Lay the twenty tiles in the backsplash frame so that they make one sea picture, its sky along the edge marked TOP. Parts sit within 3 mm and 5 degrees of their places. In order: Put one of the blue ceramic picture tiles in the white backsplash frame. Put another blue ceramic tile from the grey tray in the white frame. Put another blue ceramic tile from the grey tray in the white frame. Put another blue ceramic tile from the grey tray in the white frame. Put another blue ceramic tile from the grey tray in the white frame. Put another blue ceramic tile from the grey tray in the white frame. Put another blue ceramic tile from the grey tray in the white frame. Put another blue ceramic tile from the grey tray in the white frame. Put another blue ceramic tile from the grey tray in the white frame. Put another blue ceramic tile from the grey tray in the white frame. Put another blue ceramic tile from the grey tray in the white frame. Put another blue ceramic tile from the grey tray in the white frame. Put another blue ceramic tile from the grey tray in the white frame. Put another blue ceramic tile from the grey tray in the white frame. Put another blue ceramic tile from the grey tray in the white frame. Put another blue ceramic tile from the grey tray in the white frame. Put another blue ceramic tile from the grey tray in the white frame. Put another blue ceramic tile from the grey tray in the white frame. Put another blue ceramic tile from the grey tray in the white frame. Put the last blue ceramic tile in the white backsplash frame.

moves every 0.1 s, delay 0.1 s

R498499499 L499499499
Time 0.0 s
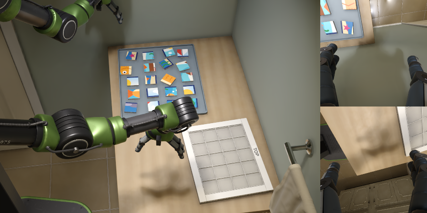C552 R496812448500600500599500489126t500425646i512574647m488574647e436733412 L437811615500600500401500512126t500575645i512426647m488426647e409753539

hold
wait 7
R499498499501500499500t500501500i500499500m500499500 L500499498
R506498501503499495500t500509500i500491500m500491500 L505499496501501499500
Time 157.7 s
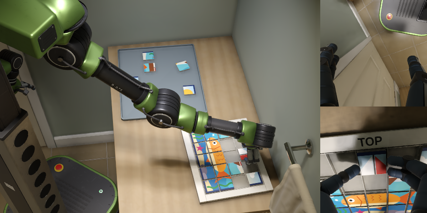C552 R578856472500600500517500401046t500468630i512531631m488531631e498780468 L345873553510598519454521414126t500575645i512426647m488426647e309790485

R476477537500501499500i500501501m500501501
R465479554
R456484568500502500500
R451489575
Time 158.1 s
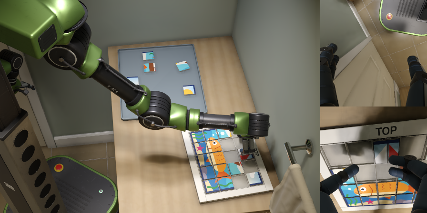C552 R573850481500600500516500401050t500466631i512533633m488533633e490789473 L345873553510598519454521414126t500575645i512426647m488426647e309790485

R449494579501503500500
R448497580
R448499581501503500500
R448499581
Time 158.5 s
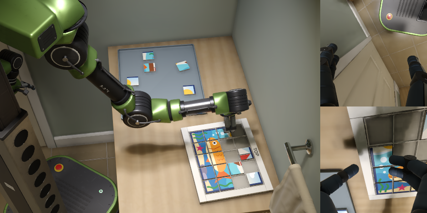C552 R560848502501600499514499401050t500466631i512533633m488533633e474799482 L345873553510598519454521414126t500575645i512426647m488426647e309790485

R447500581501502501500
R448502580501502501500
R449507578501503501500
R453511573
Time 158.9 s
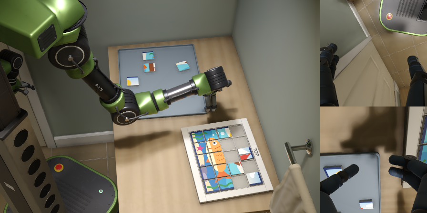C552 R542848530500600500511500401050t500466631i512533633m488533633e463804489 L345873553510598519454521414126t500575645i512426647m488426647e309790485

R461515559501502500500
R471515545
R481513527
R490508514
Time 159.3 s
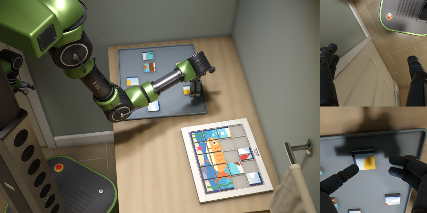C552 R530852551500600500509500400050t500466631i512533633m488533633e456805493 L345873553510598518454521414126t500575645i512426647m488426647e309790485

R496504505
hold
hold
hold
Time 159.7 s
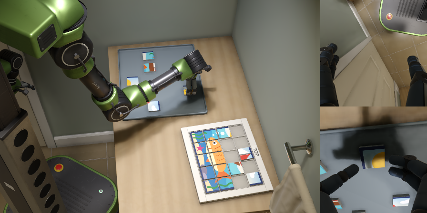C552 R528854554500600500509500400050t500466631i512533633m488533633e455806493 L345873553510598518454521414126t500575645i512426647m488426647e309790485

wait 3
R499500499
hold
hold
R501506499
R502512499499501500500
R502515499
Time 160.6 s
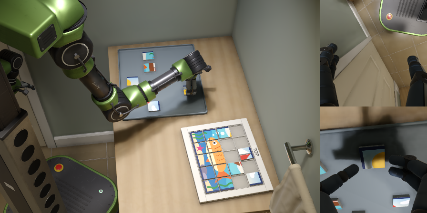C552 R528855554500600500509500400050t500466631i512533633m488533633e455806493 L345873553510598518454521414126t500575645i512426647m488426647e309790485

R501514499
R500511499
R499507499
R499504499
